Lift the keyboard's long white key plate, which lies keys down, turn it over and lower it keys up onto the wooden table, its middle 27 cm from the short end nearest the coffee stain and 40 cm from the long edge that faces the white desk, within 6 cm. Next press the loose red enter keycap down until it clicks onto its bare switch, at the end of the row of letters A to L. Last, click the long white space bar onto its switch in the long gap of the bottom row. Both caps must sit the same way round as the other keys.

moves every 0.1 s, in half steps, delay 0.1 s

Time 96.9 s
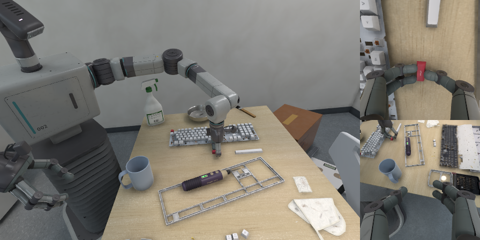C532 R416585322562577515523500403051t500465645i512534647m488534646e298590299 L523644406500600505497505400011t500515629i512488630m488487631e481557483

Lt500501500i500501500m500500499
Lt500498498i500501498m500501498
Li500501498
Lt500496498i500503499m500503499
hold
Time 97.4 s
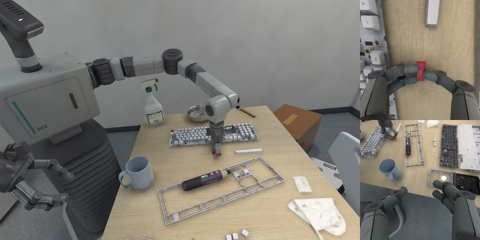C532 R416585322562577515523500403051t500465645i512534647m488534646e298590299 L523644405500600505497505400009t500515629i512489631m488489630e481557483

hold
L497494500
L497490500
L499484502
L499480502
L497478500
L497478500e501492496
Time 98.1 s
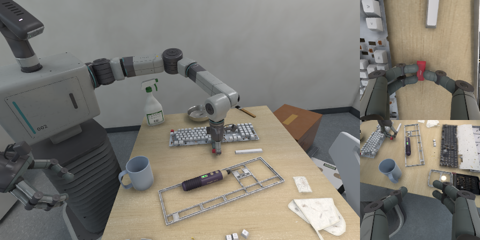C532 R416585322562577515523500403051t500465645i512534647m488534646e298590299 L523641405500600505497505400008t500514629i512489631m488489631e481557484

Le501490493
hold
hold
hold
L500472503
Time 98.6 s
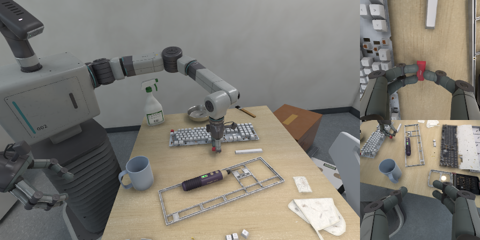C532 R416585322562577515523500403051t500465645i512534647m488534646e298590299 L523639405500600505497505400008t500514629i512489631m488489631e481555484

L502448510
L509448532
L518472558
R499498502 L530488579
L535496591500498500500
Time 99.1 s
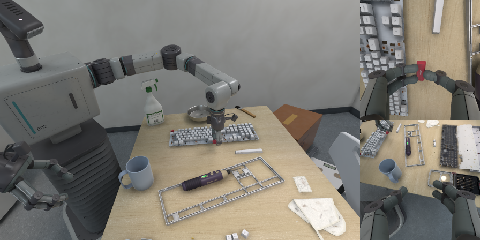C532 R416585322562577515523500403051t500465645i512534647m488534646e298590299 L526631413501600505497505400008t500514629i512489631m488489631e478553492

L533502590
L528506580500498500500
L518518555
L508526528
L500520506
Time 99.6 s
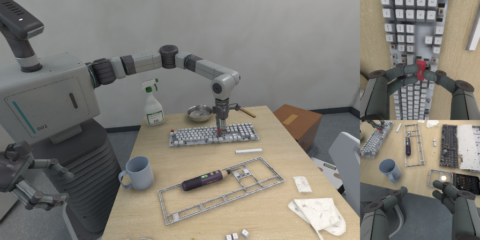C532 R416585322562577515523500403051t500465645i512534647m488534646e298590299 L533633432500600504499504400008t500514629i512489631m488489631e475555501

hold
hold
hold
Lt500497499i500504497
hold
